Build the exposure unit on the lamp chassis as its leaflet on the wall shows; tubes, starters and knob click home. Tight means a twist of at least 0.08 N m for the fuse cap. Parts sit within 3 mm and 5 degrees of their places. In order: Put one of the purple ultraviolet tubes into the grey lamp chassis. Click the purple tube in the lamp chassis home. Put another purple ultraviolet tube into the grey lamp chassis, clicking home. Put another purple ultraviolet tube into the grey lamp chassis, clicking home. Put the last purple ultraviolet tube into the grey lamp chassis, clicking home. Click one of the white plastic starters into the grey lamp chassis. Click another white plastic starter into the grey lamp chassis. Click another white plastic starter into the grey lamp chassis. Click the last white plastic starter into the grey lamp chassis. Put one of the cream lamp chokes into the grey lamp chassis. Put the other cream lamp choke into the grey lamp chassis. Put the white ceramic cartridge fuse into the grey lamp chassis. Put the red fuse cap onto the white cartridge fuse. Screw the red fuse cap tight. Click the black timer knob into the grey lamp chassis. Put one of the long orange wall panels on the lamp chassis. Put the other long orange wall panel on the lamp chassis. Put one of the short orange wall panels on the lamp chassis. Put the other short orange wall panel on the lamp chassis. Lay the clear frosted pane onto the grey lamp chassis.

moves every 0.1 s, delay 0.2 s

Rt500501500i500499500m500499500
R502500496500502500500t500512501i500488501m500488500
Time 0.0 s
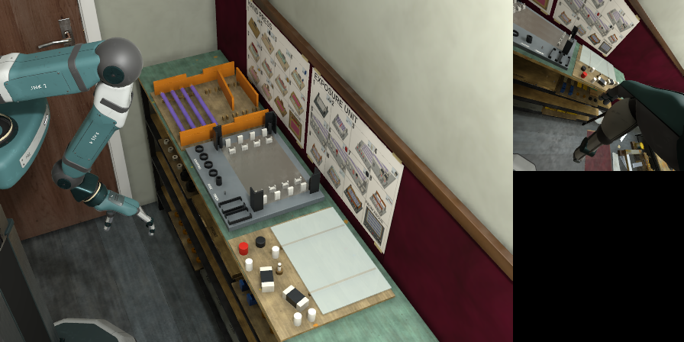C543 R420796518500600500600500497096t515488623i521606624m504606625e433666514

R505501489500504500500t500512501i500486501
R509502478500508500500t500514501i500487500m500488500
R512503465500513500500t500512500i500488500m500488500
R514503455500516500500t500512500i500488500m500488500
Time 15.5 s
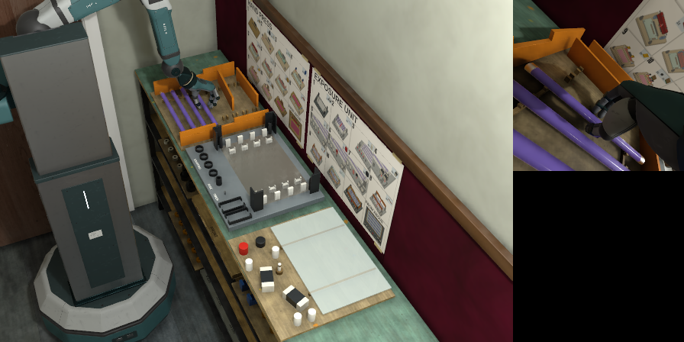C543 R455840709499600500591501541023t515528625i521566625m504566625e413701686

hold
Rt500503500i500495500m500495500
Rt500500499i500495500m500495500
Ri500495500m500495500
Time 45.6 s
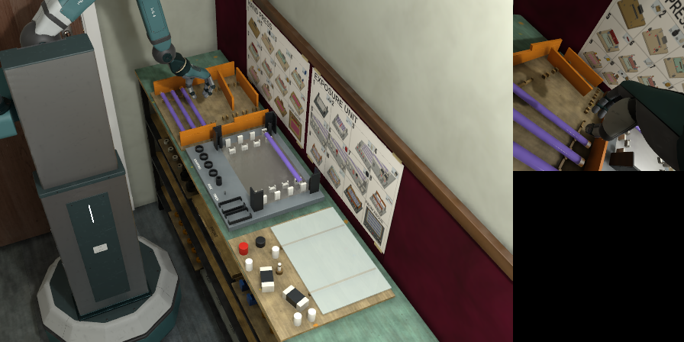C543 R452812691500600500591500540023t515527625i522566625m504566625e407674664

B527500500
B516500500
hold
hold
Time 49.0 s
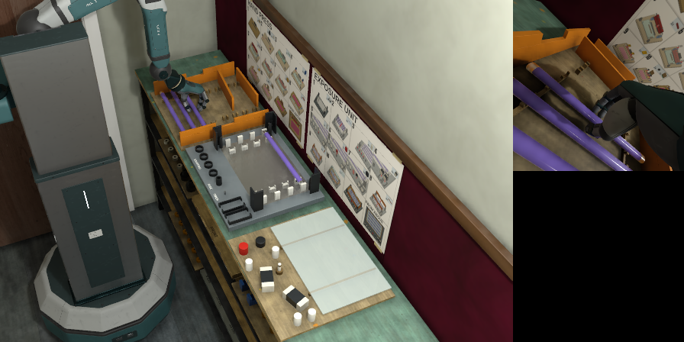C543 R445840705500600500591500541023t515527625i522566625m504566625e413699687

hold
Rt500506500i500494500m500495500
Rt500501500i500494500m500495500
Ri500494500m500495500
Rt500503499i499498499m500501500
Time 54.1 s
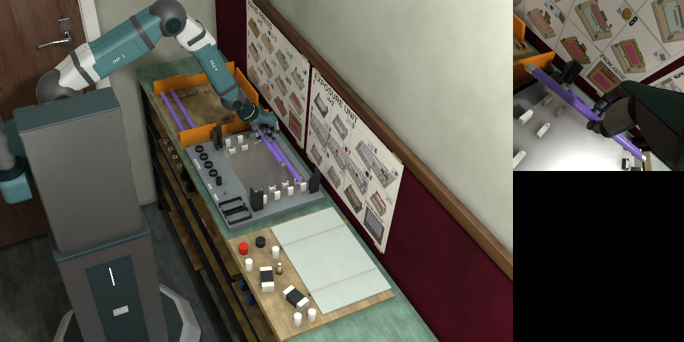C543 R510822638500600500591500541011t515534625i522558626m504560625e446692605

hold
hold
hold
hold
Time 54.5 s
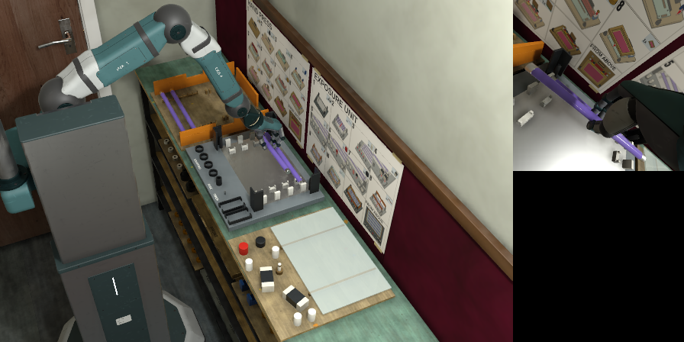C543 R513822631500600500591500541011t515534625i522558626m504560625e449692598

hold
R501504496500501500500
R503508493500502500500
R505513490500503500500t501513496i498490496
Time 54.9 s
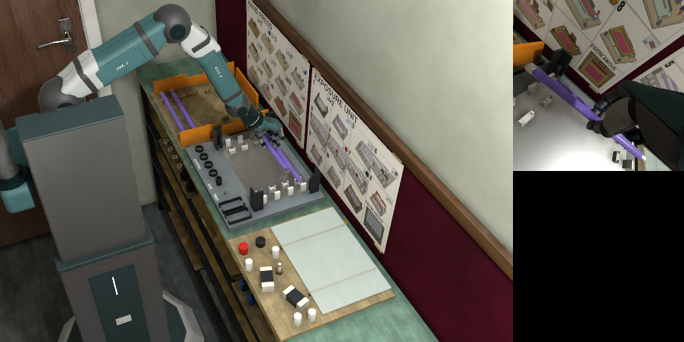C543 R513822632500600500591500541011t515534625i522559626m504560625e449692599

R505516489500503500500
R502515492500502500500
R501510496
hold
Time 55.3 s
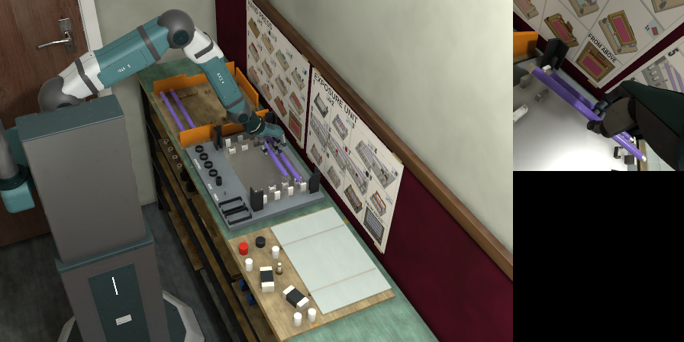C543 R515827628500600501593500538011t515534625i521558626m504560625e452696597

hold
hold
R500500500
hold
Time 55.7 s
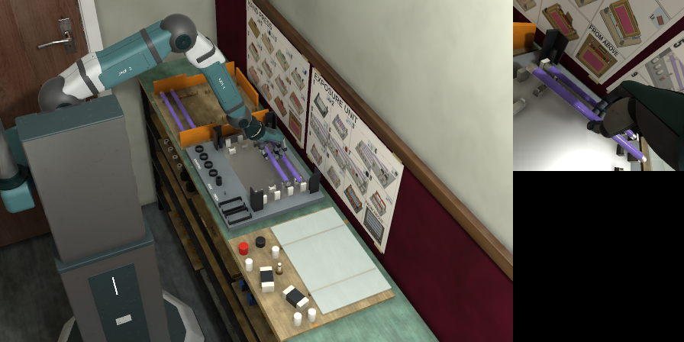C543 R515830627500600501593500537011t515534625i520558625m504560625e453698597

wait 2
R500500500
R501502500499499500500
R500504500499498500500
R500505500
R500505501500499500500
R500505501
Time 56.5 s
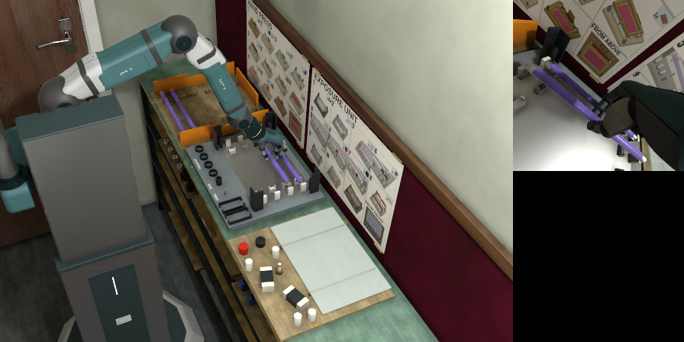C543 R515831627500600499592500539011t515534625i520558625m504560625e453699597

R499506501
R500507500
R500506500
R500505500500500500500
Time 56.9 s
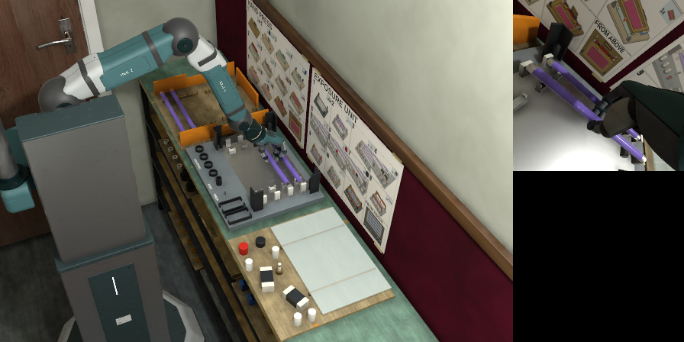C543 R515833627500600499592500539011t515534625i520558625m504560625e454701598

hold
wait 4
Rt501507498i500495498m500499499
Rt501500500i500499500m500499500
Rt500498500i500502500m500502500
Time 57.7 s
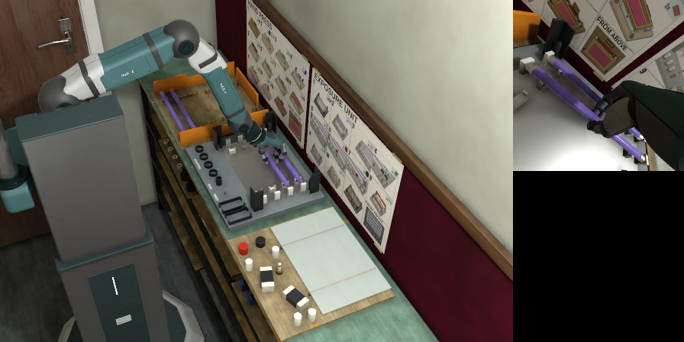C543 R515835627500600499592500539011t514533625i520558625m504559625e454703598

Rt500498500i500503500m500503500
hold
Rm500501500
R500497500m500499500
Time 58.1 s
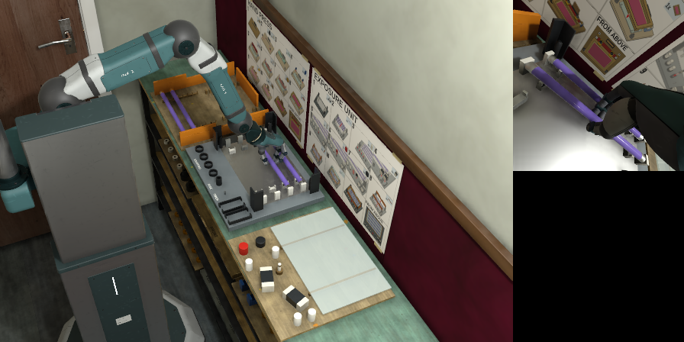C543 R515835627500600499592500539016t514531625i520561625m504562624e454703598

R500493500
R500490500t501507500i501495500m500497501
R499491499t501507500m500497501
R500493500t501507500i500495500m500496501
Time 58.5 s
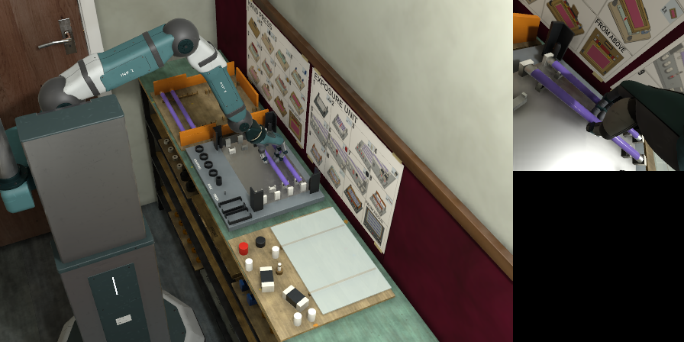C543 R515833627500600499592500539016t514530625i520561625m504561624e454702598

R500495500t500506500i500494500m500495500
Rt500506500i500495500m500494500
R500500500t500505500i500495500m500494500
R500503500t500505498i500497499m500499499
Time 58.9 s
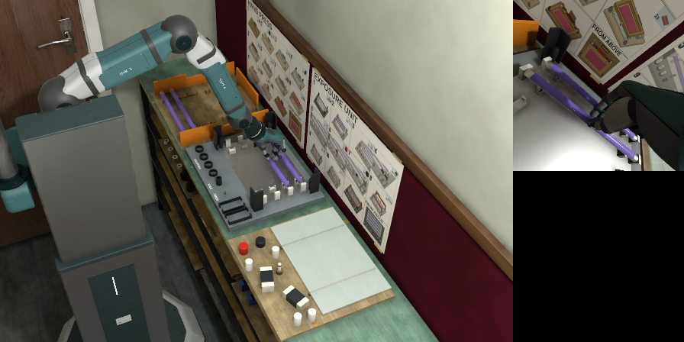C543 R515830627500600499592500539001t515539625i521554626m504556626e453699598

R500507500t501508497i499495498m501499499
R499509500
R499512500
R499515500
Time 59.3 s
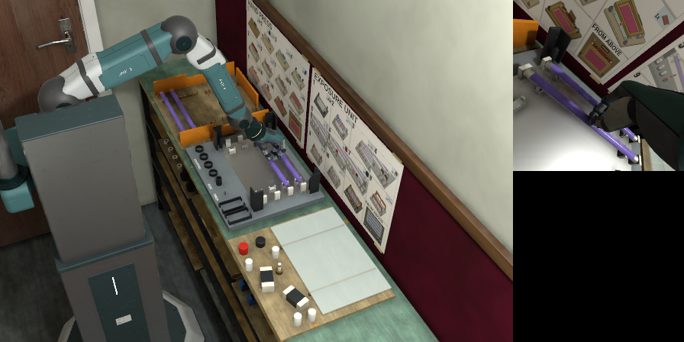C543 R516831627501600499592500539000t515541625i521552626m504553625e453700598

R499517500
R498519500
hold
R498516500
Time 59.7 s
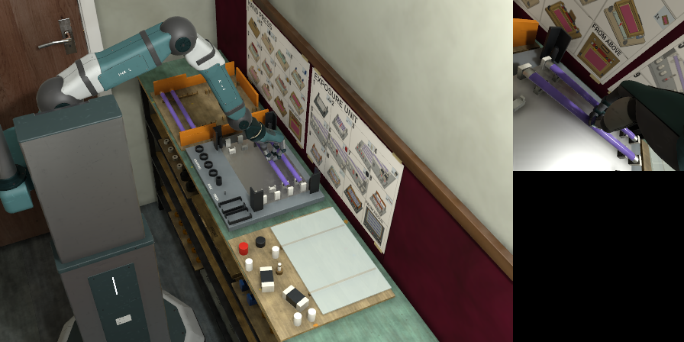C543 R516831627501600499592499539000t515540625i521551625m505553624e453701598

R498510500
R498505500t501507498i500498499m499500500
R498502500t500500499i500504500m499504501
R498501501t500492500i501510501m500509501
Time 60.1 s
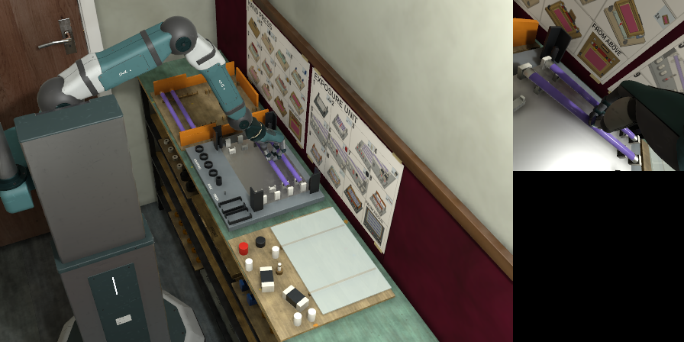C543 R516831627501600499592500539000t515541625i521551625m505553624e453700598

R499502501t500488500i500511500m500509501
R500503500t500487500
R500504500t500494500m500503500
R500505500
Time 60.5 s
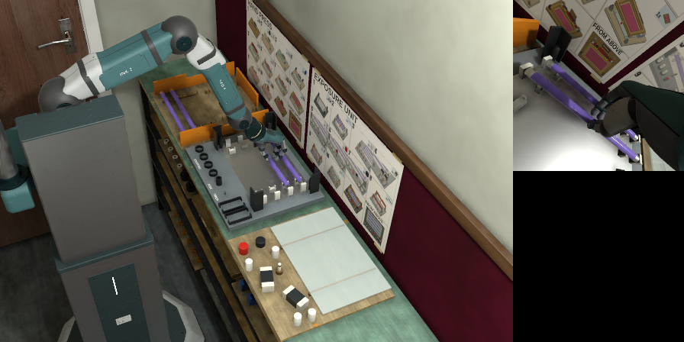C543 R515831627500600499592500539014t515533624i521561626m504562626e453700598

R500505501
R500504500t500501500
R500504500
hold
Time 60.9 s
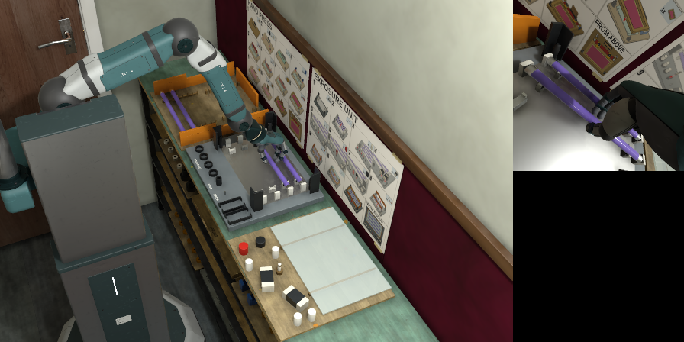C543 R515833627500600499592500539020t515529624i521564625m504564625e454701598

hold
Rt500504500i500495500m500495500
hold
Rt500499500i500495500m500494500
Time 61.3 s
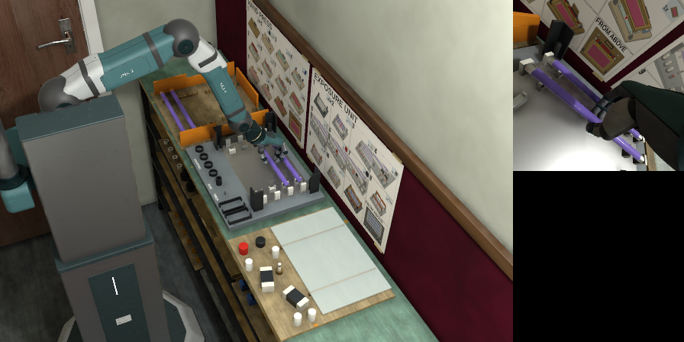C543 R515834627500600499592500539019t515530624i521564625m504564625e454702598

Rt500499500i500494500m500497500
R500501500t500505499i500497499m500499499
Rt501512497i500495498m500498498
Rt502517495i500492497m500496498
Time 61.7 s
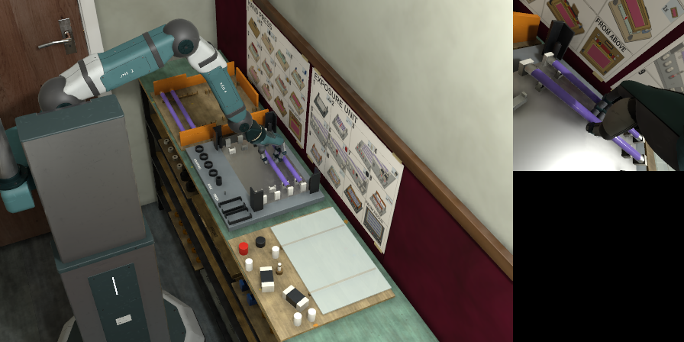C543 R516834627500600499592500539014t515530625i521558626m504559626e454702598

Rt502517495i500491496m500495498
R500500500i499490496m500494498
R500498500
R500497500
R500497500
hold
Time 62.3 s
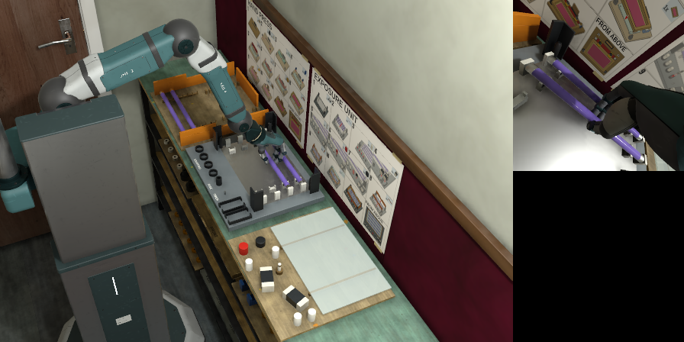C543 R515834627500600499592500539011t515533624i521558625m504559626e454702598

hold
Rt501508498i500495499m500497499
Rt501500500i501500500m500499500
Rt500498500i500502500m500502500
Rt500496500i499504500m500504500
Rt500496499i499507499m500507499
Rt500497500i500505500
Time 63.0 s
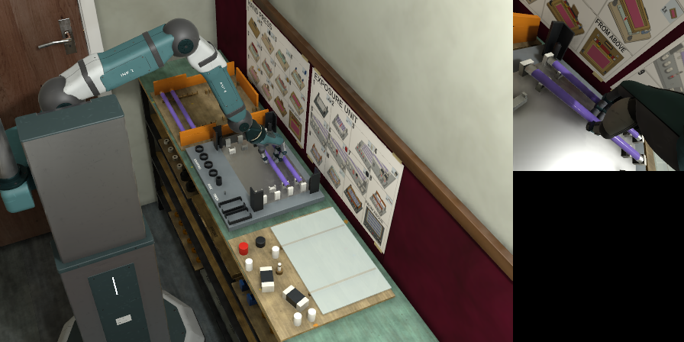C543 R515833627500600499592500539014t515531625i521560626m504560626e454702598

Rt500499500m500503500
hold
R499497499m501499500
R497491499
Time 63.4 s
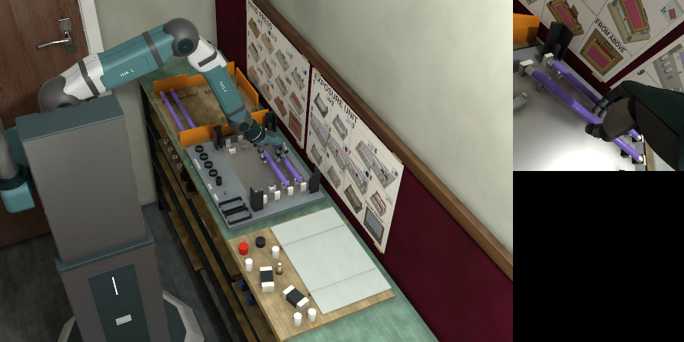C543 R515833627500600499592500539024t515527624i521566625m503566625e454702598

R490484497
R481478493
R470477489
R461478486
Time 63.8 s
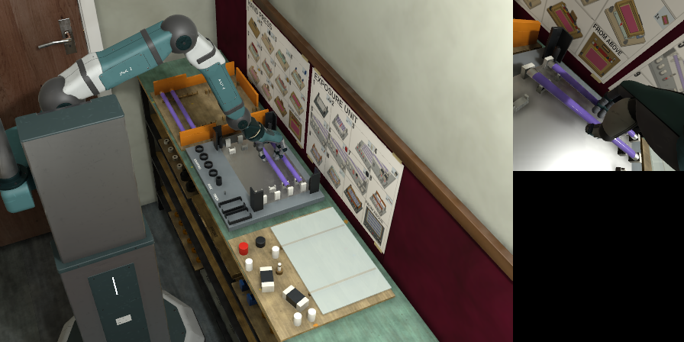C543 R513830627500600499592500539023t515527624i521566626m504566625e452698597

R455480484
R453481483500500501500
R453483484
R455484485
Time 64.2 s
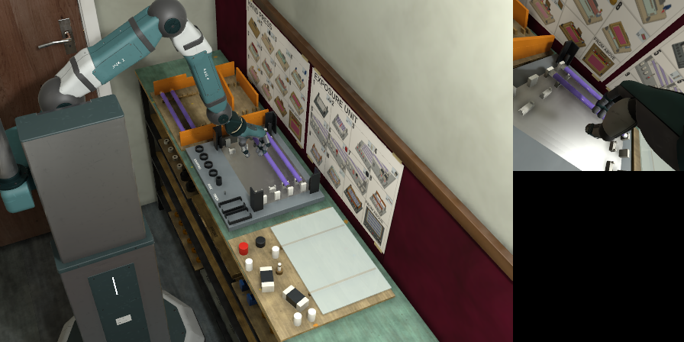C543 R498820621501600500592500539023t515527624i521566626m504566625e446684595

R463487487
R474491491500500500500
R485495495
R494498498
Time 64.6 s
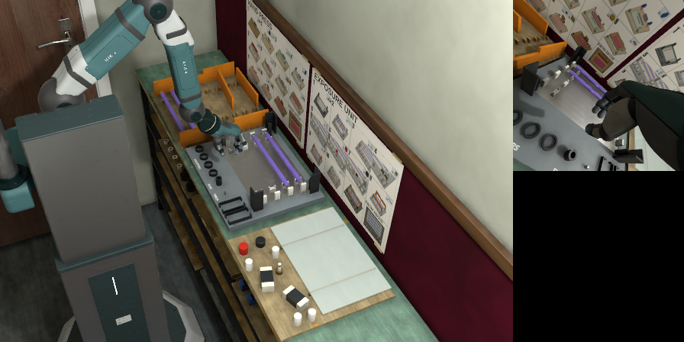C543 R480813615500600500592500539023t515527624i521566626m504566625e439674593

hold
hold
B502500500
B509500500
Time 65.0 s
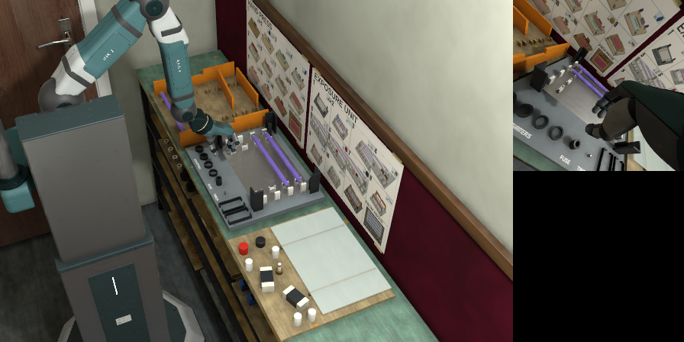C543 R476812613500600500592500539023t515527624i521566626m504566625e438672592

B519500500
B530500501
B540500501
B549500501
